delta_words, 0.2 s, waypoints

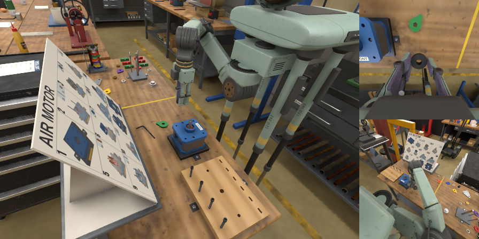R 35 431 659, 0 100 1, -45 -1 89, 37. Base. Camera 524, 4 64 77, 100 -7 0

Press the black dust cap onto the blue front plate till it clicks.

R right 10 up 22 near 48 tipaway 0 close 37 B500500500
